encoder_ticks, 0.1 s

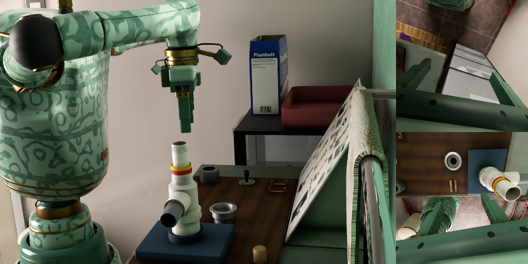R joints 129 63 -108 114 -113 112 8, 448 -309 245, 0 -1 -100, 9 -100 1, 69. L joints 104 53 -95 135 123 -105 115, 364 191 153, 0 0 -100, 0 100 0, 110. Torso joints 268. Base. Camera 634 -1375 514, -15 95 -26, 99 14 -6
3514,2762,816,3341,768,3324,2133,69,3236,2649,962,3588,3447,855,3362,110,268,0,0,2048

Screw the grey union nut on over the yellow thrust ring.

3446,2694,845,3368,783,3253,2263,76,3235,2650,962,3588,3446,856,3361,110,269,0,0,2048
